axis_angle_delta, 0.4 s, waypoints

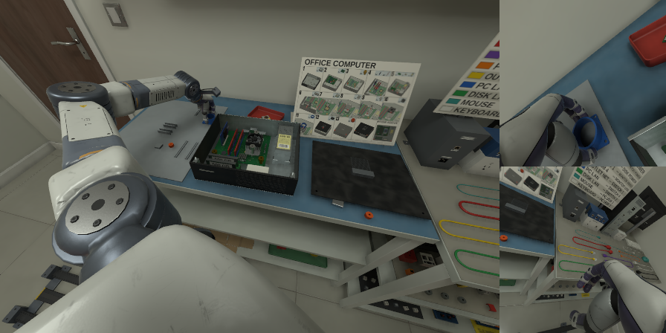R 423 -268 186, 0 0 -100, 100 0 0, 37, tips 15 20 124, 24 73 125, 6 73 125, -10 40 66, -22 39 60. L 494 715 26, 0 0 -100, -82 -57 0, 46, tips 15 -15 124, 24 -76 126, 6 -76 125, -10 -41 57, -22 -41 52. Base. Head 45 48. Camera 106 56 507, 47 48 -74, 71 -70 0

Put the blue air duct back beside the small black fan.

right gripper: 3.7; thumb: 0.0 0.0 0.0; index: 0.0 0.0 0.0; middle: 0.0 0.0 0.0; ring: 0.0 0.0 -0.1; little: 0.0 0.0 0.0
left position: 0.0 0.0 4.2; gripper: 3.1; thumb: 0.1 -1.2 -0.1; index: -0.1 0.6 -0.1; middle: 0.0 0.6 -0.1; ring: 0.0 -0.1 -0.1; little: 0.0 0.0 0.0
base: 0.0 0.0 0.0
head: -0.1 0.0
